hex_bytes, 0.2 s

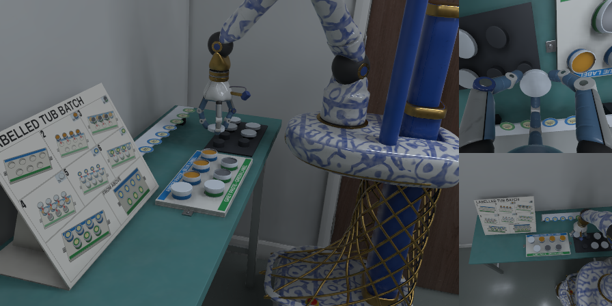R -12 498 1342, 0 100 0, -80 0 -60, 48, tips 0 -32 147, 28 16 146, -28 16 146. Base. Camera 578, 2 40 92, 100 -6 0

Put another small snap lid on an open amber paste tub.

98D9D58018018017B1C438007F080280E80C8077F0809802800800800
